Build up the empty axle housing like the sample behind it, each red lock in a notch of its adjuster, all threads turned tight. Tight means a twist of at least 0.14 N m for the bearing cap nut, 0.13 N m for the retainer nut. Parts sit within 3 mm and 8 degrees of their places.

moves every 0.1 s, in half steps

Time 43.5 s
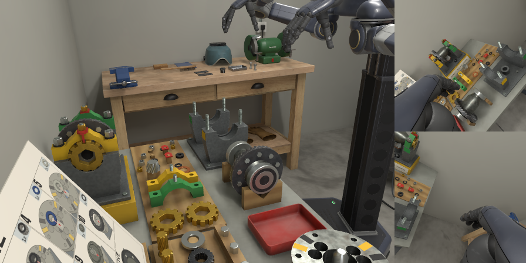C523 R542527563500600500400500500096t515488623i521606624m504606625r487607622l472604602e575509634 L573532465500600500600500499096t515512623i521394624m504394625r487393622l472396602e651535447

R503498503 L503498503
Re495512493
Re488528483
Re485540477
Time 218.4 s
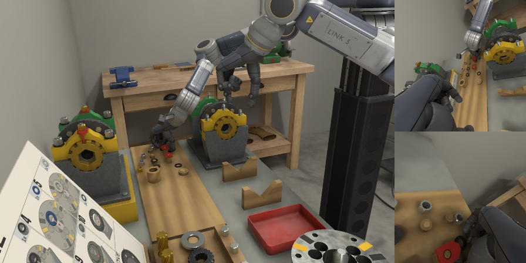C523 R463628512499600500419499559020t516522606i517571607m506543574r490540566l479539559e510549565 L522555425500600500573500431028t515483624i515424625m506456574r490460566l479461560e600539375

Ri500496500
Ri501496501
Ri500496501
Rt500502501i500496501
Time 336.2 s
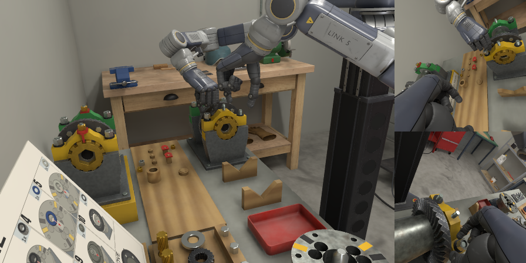C523 R504583491500600500580500440012t515528624i515565626m506544574r490540566l479539559e509537574 L522554425500600500572500431027t515483624i515424625m506457574r490460566l478461560e600540375

R478500451
R504500436
R522502445t499500500i498498499
R534502500i499498499e504500517
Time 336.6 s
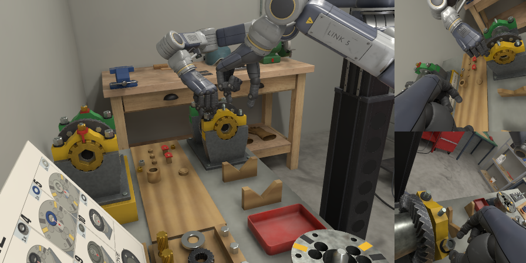C523 R504583482500600500580500441012t515528624i515566626m506544574r490540566l479539559e507537566 L522555424500600500572500431027t515483624i515424625m506457574r490460566l478461560e599540375

R524498549i500499500e513500547
R498496566t504501500e514502546
R475498549t508503500e506498521
R468498497t503502500
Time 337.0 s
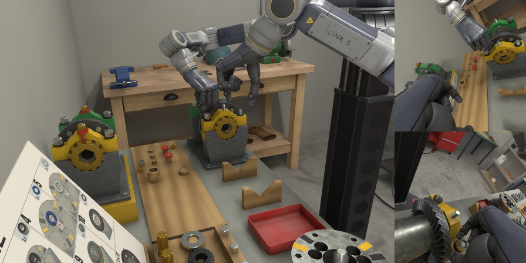C523 R504583491500600500580500440012t515528624i515565626m506544574r490540566l479539559e509537574 L522554425500600500572500431027t515483624i515424625m506457574r490460566l478461560e600540375

R480500452t500501500
R503500437t499500500
R521500447i497498499
R534502500i499498499e504502517
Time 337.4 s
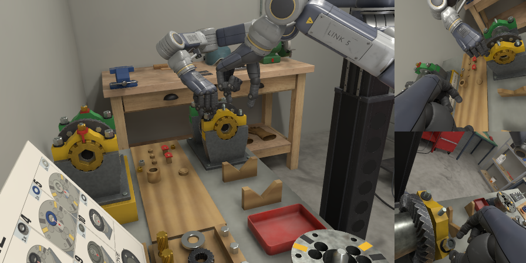C523 R504583482500600500580500441012t515528624i515566626m506544574r490540566l479539559e507537566 L522555424500600500572500431027t515483624i515424625m506457574r490460566l478461560e599540375

R526498547e513500547
R499496564e514502546
R475498549t508504500e508502522
R467500499t503502500e494498482
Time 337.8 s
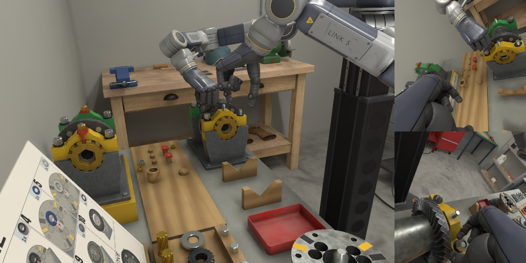C523 R504583491500600500580500440012t515528625i515565625m506544574r490540566l479539559e509537574 L522554425500600500572500431027t515483624i515424625m506457574r490460566l478461560e600540375

R477500452t500501500e484494450
R501500436e486496452
R522500445e493500474
R534502500e506506518
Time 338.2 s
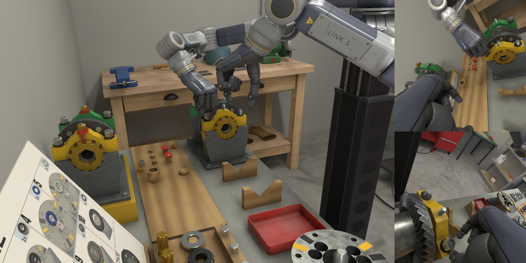C523 R504583482500600500580500441011t515529625i515566625m506544574r490540566l479539559e507537566 L522555424500600500572500431027t515483624i515424625m506457574r490460566l478461560e599540375

R524498549e514506548
R498496566e514502546
R475498549t508503500e506498521
R468500497t503501500
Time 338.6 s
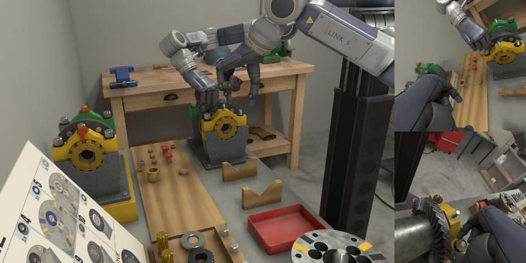C523 R505583490500600500580500440012t514528625i515566625m506544574r490540566l479539559e509537574 L522555425500600500572500431027t515483624i515424625m506457574r490460566l478461560e600540375

R480500452
R503500437
R521502447t499500500
R534502500e504500517
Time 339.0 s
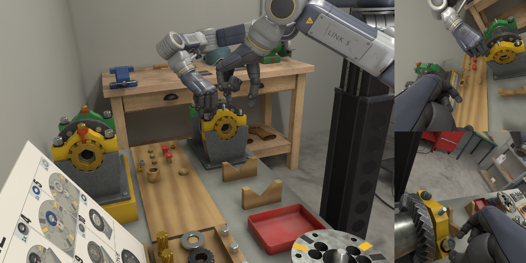C523 R504584482500600500580500441012t515528625i515566625m506544574r490540566l479539559e507537566 L522555424500600500572500431027t515483624i515424625m506457574r490460566l478461560e599540375

R526496550e513498550
R498496566t503501500e513498544
R473498548t507504499
R468498497
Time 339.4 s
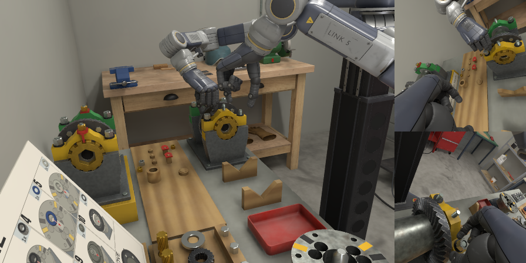C523 R505583490500600500580500440012t514527625i515566625m506544574r490540566l479539559e509537574 L522555425500600500572500431027t515483624i515424625m506457574r490460566l478461560e600540375

R480500452
R503500437t500499500
R521500447
R534502500e504500517
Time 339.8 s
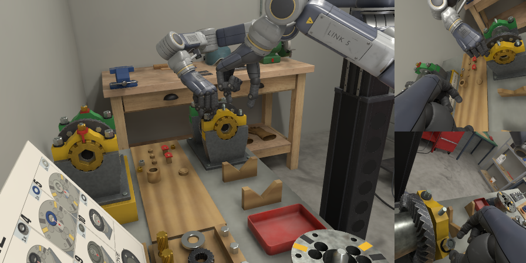C523 R504584482500600500580500441012t515528624i515566625m506544574r490540566l479539559e507537566 L522555424500600500572500431027t515483624i515424625m506457574r490460566l478461560e599540375

R524498549e513498550
R499496564t503501501e514502546
R476498548t506504500e508502522
R467500499t502502500e492498478
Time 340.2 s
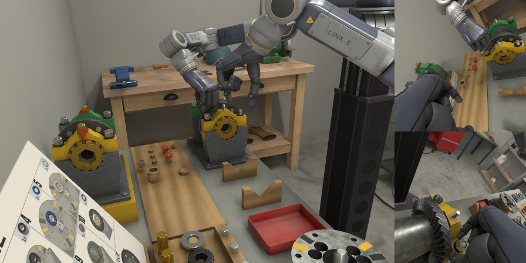C523 R504583491500600500580500440012t515528624i515566625m506544574r490540566l479539559e509537574 L522554425500600500572500431027t515483624i515424625m506457574r490460566l478461560e600540375

R477500452t500501500e484494450
R503500437i499500500e486496452
R522502448e493500474
R536500501e504504514
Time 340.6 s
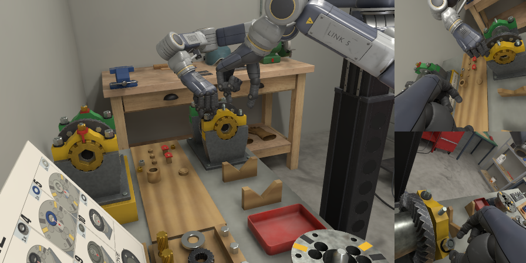C523 R504584483500600500580500441012t515528624i515566625m506544574r490540566l479539559e507537566 L522555425500600500572500431027t515483624i515424625m506457574r490460566l478461560e599540375

R527496549e514506548
R513496553e512502541
R502498533t508504500
R489500501
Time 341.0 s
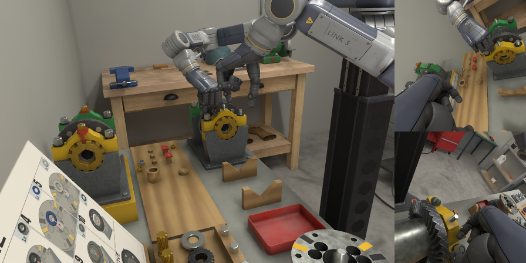C523 R507583489500600500580500440011t514528624i515565625m506544574r490540566l479539559e509537573 L522555425500600500572500431027t515483624i515424625m506457574r490460566l478461560e600540375

R484502482
R488500483t500499500
hold
R503498503
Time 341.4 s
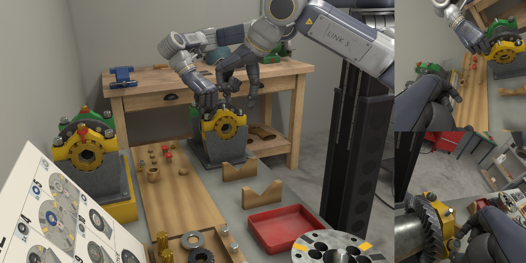C523 R504584486500600500580500440011t516529624i515565625m506544574r490540566l479539559e508537570 L522555424500600500572500431027t515483624i515424625m506457574r490460566l478461560e600540375

hold
hold
hold
hold
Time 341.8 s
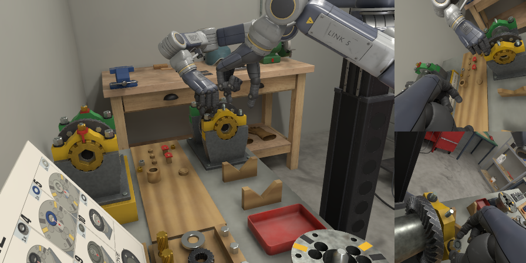C523 R504584486500600500580500440011t515528624i515565625m506544574r490540566l479539559e508537570 L522555425500600500572500431027t515483624i515424625m506457574r490460566l478461560e600540375

R500500500
hold
hold
R495500525
